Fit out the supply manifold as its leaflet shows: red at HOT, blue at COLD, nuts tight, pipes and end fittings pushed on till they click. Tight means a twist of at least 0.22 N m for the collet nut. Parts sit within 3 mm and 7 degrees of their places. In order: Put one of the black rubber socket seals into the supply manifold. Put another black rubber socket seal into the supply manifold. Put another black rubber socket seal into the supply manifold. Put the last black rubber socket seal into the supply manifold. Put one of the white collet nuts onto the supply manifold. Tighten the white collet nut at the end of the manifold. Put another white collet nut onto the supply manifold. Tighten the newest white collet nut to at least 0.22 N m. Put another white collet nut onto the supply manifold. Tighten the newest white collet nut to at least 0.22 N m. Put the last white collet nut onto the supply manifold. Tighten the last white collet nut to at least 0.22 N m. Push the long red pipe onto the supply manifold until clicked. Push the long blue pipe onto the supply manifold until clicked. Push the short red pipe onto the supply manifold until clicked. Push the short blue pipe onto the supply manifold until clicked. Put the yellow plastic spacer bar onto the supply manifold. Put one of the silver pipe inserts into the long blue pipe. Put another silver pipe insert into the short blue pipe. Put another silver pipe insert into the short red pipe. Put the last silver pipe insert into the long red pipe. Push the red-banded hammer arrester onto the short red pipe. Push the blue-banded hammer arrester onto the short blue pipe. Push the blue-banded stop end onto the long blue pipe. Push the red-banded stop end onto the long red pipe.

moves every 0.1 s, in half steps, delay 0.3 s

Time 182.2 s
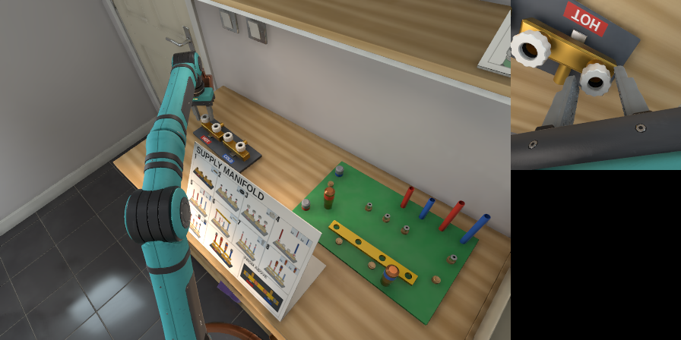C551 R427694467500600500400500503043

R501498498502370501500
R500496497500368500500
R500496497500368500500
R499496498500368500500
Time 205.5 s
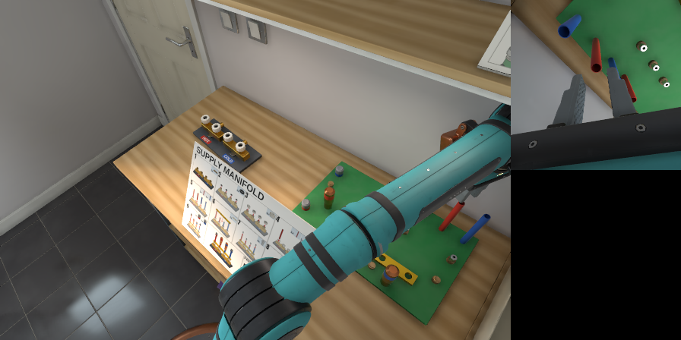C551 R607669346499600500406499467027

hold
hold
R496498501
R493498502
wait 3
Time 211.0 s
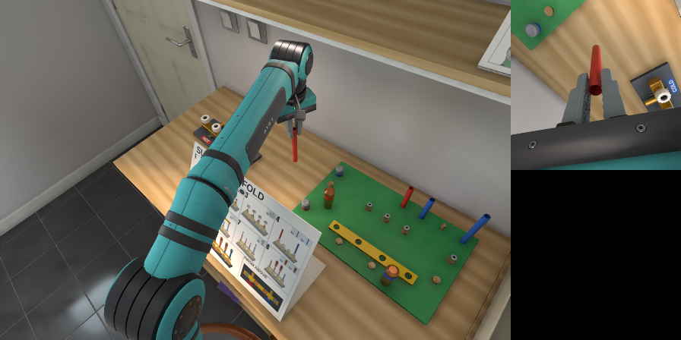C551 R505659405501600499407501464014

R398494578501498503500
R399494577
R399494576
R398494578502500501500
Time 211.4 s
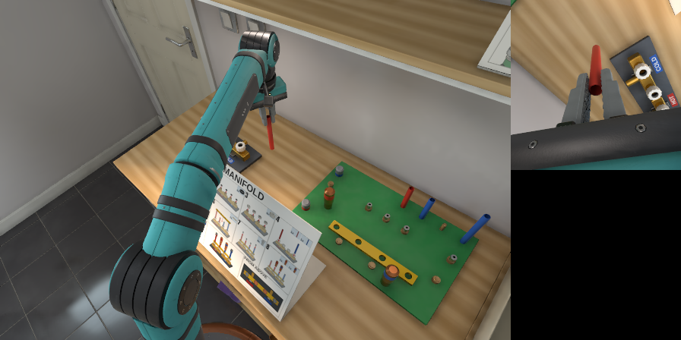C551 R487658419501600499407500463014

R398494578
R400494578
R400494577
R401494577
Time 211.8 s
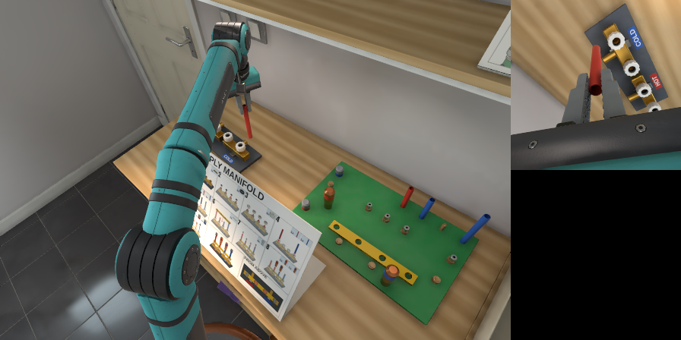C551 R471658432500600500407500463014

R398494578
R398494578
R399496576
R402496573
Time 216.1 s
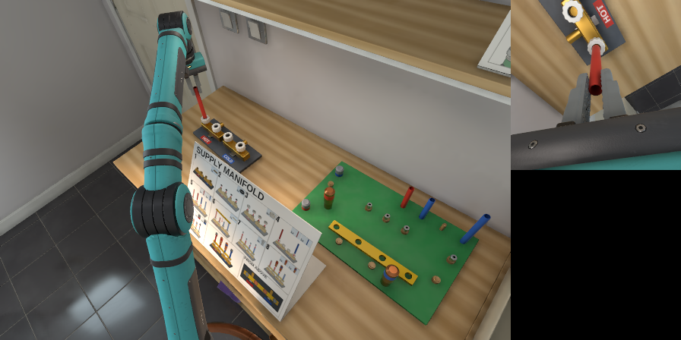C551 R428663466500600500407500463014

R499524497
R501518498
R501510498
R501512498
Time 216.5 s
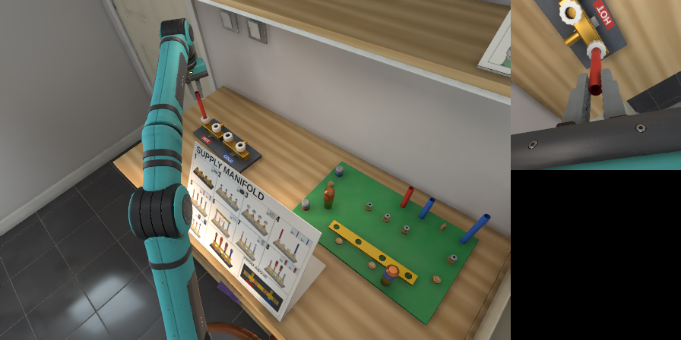C551 R428669466500600500407500463014

R500514500
hold
hold
hold
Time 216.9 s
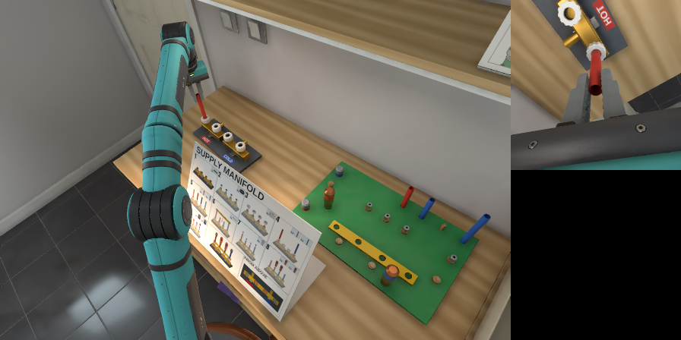C551 R428670466500600501407500463014

hold
R501502498
R501494498
R501492496
hold
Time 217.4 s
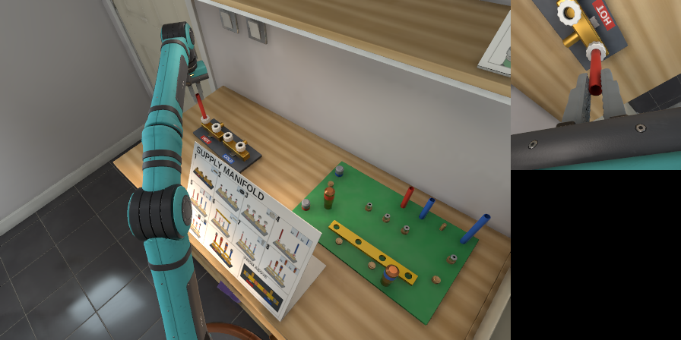C551 R427670466500600500407500463014

hold
hold
R501492496500500500513
hold
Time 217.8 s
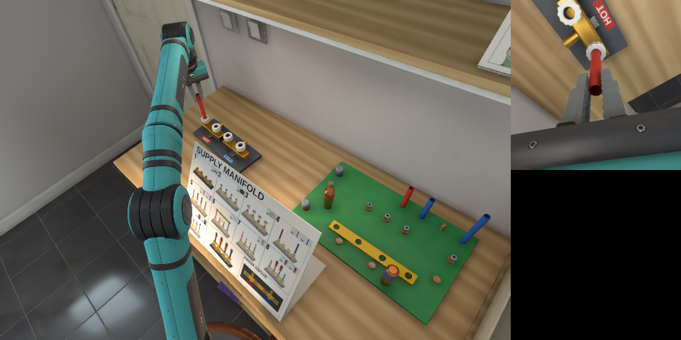C551 R427670466500600500407500463014

hold
hold
hold
hold
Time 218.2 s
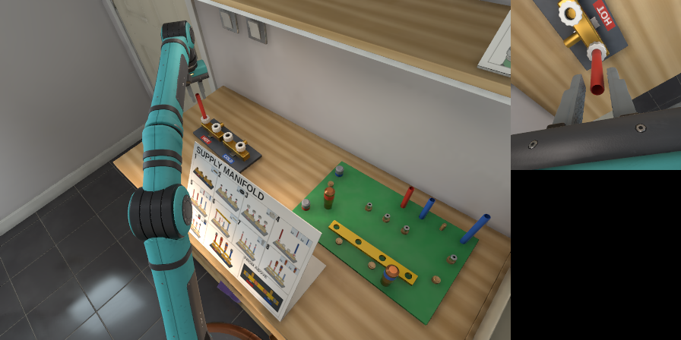C551 R428670466500600500407500463027

R499472497
R499448497
R501430496
R507434492
R529450477
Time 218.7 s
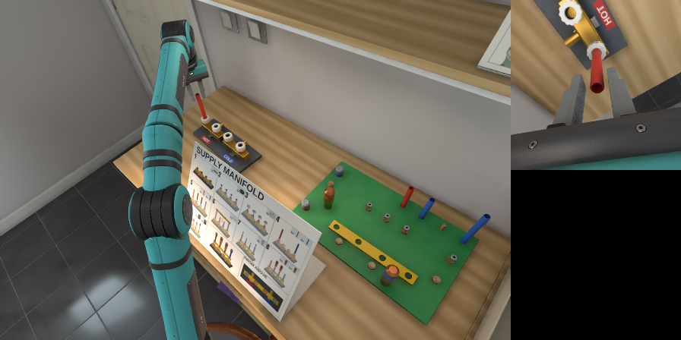C551 R428668466500600500407500463027

R552470461
R580484439
R598492427
R609498421
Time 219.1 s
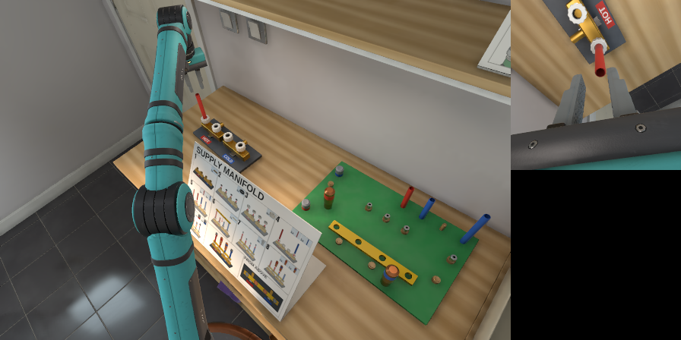C551 R432657464500600500407500463027

R614500419
R614502420
R614502419
R612502420
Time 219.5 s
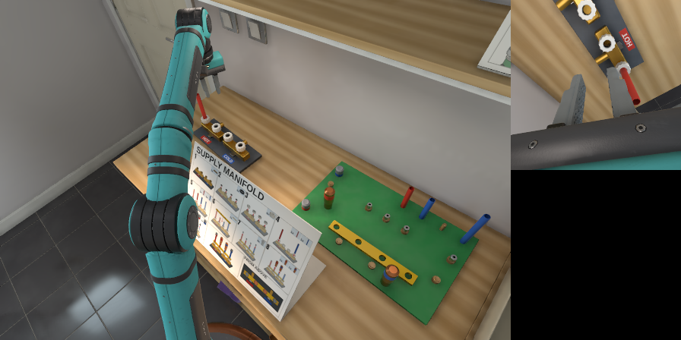C551 R448657453500600500407500463027

R613502418
R612502420
R612504420
R612502420501502498500
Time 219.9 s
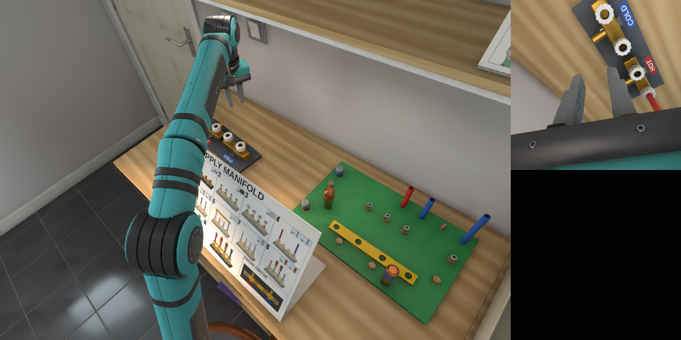C551 R470658437499600500407499463027

R612502420
R614502418
R613502420
R613504419
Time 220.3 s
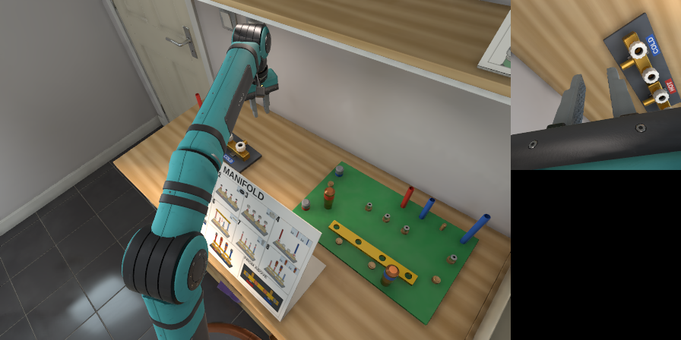C551 R488659425500600500407500463027

R613504419
R613502419
R613502419
R613504419
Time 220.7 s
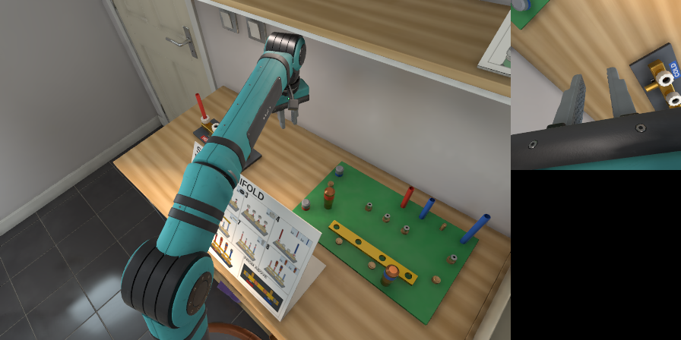C551 R508660411500600501407500464027

R613504419
R613502420
R613502419
R613504420498502499500
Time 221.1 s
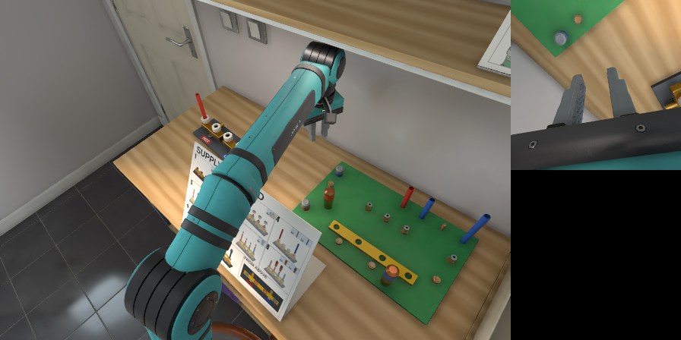C551 R528661397500600501407500464027

R613504419
R612504421
R614504421
R613504421
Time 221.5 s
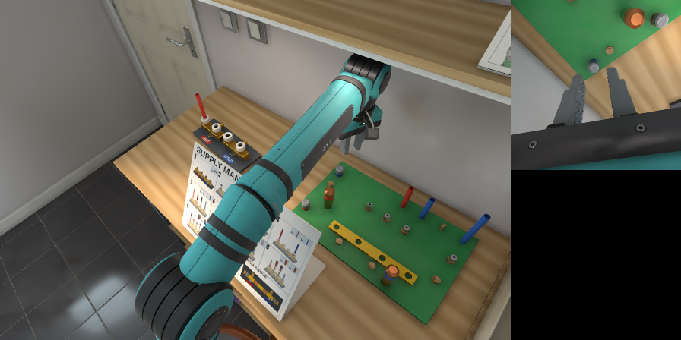C551 R548662383499600500407500464027

R612504420
R612504420
R612504420
R613504421
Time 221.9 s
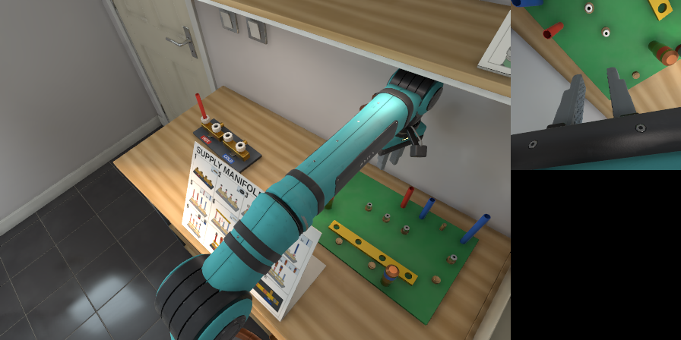C551 R569663369499600500407499464027

R612504420
R612504420
R609506422
R605510427
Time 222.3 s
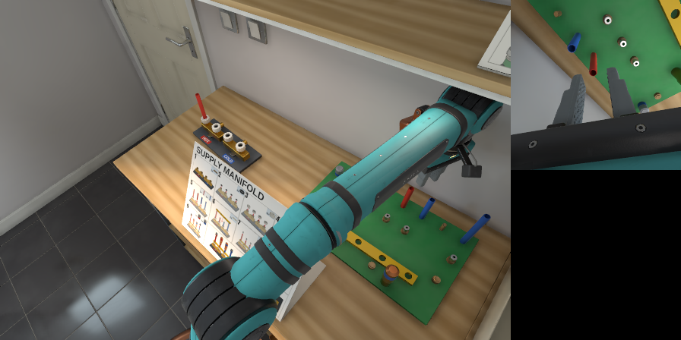C551 R592665354499600500407499464027

R596512434
R573512449
R547512467
R520506482
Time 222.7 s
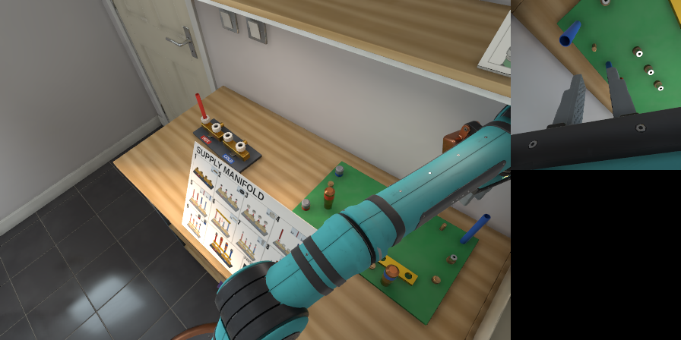C551 R611667341499600500407499464027

hold
R498498499
hold
hold
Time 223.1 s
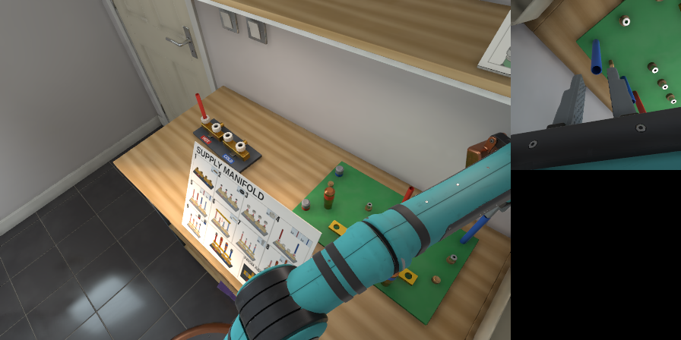C551 R617669336500600500407500464027

R497498501
hold
R494498504
R494498504
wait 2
R496520499
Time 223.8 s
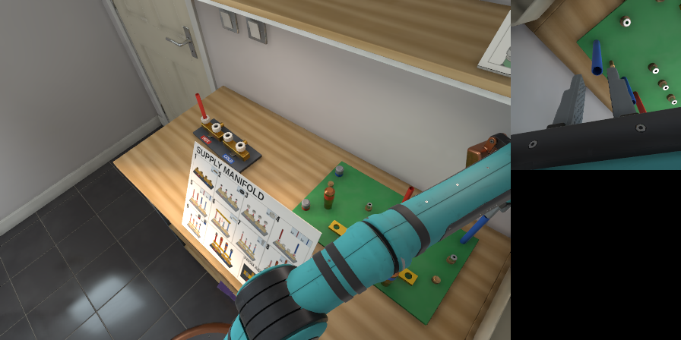C551 R617669336500600500407500464027

R496542499
R496558499
R497556501
R497540501
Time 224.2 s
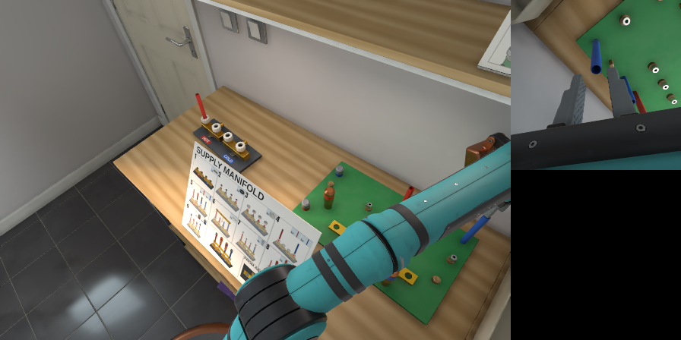C551 R617669336500600500407500464027

R497522501
hold
hold
hold
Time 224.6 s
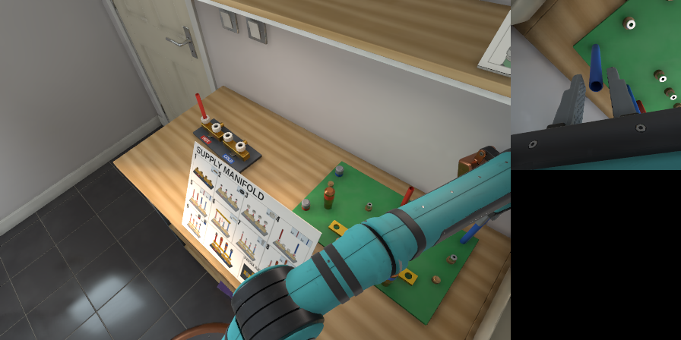C551 R617680336500600500407500464027

R496496499500500500493
hold
hold
R497498501
R497498501501500498488
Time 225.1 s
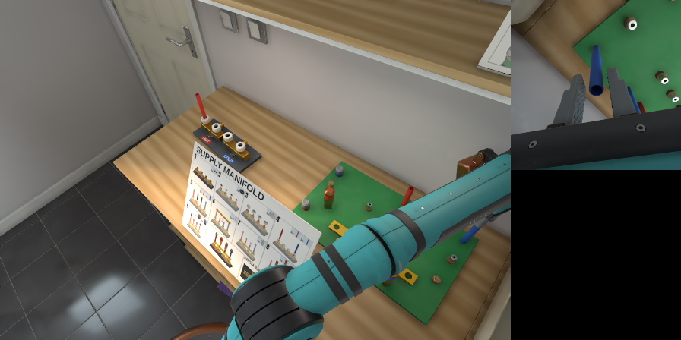C551 R617681336500600500407500464021

hold
hold
hold
hold
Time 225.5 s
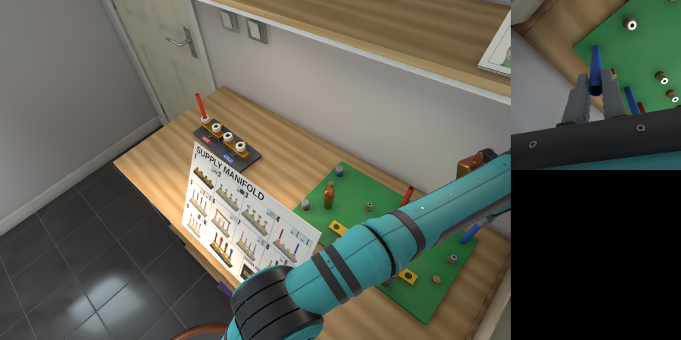C551 R617681336500600500407500464014

hold
R497474501
R497450501
R496424500
R491418501
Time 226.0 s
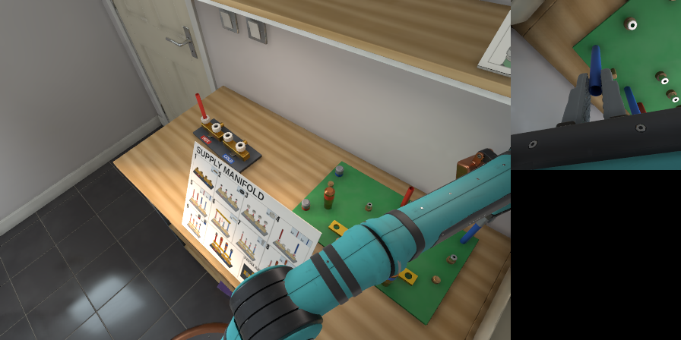C551 R617681336500600500407500464014

R470430506
R442446512
R409462521
R386468525
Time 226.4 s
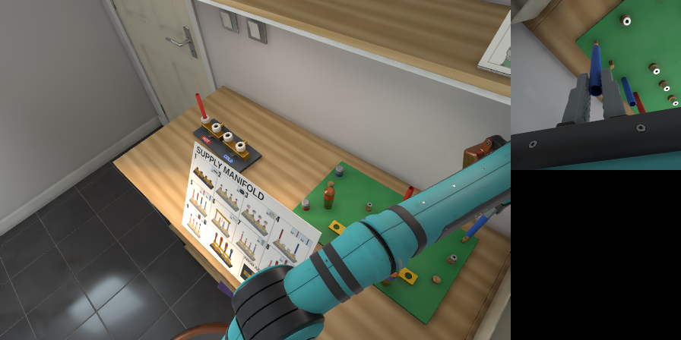C551 R616669337500600500407500464014

R373478529
R369482529
R368486531
R368488531
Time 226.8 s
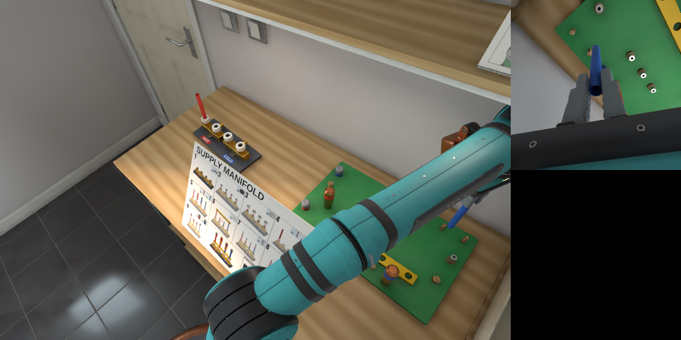C551 R601662340501600500407501464014

R369488529
R369488529
R369488529
R371488530
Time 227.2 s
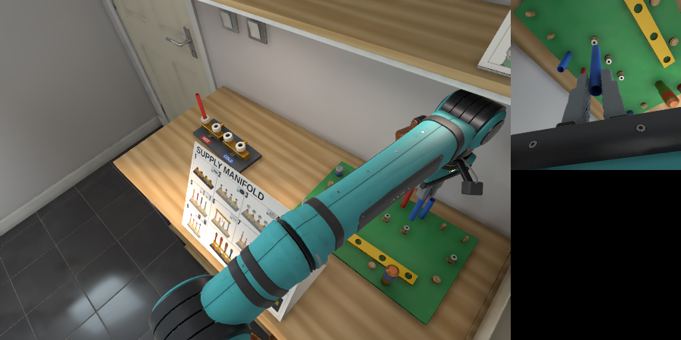C551 R578660346501600500407501464014

R372488533
R372488537
R374490544
R378492552
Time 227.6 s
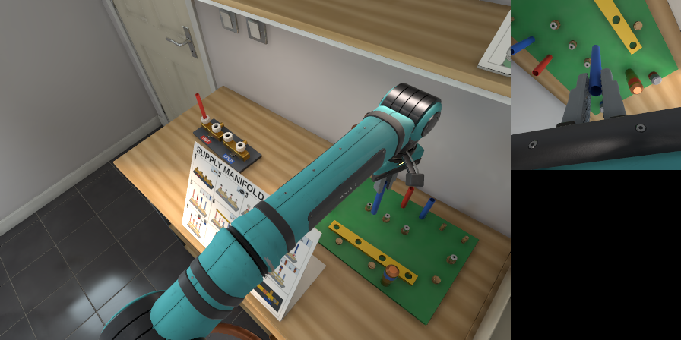C551 R555659351501600500407501464014

R382490558
R385492566
R389492571501500503500
R395492580
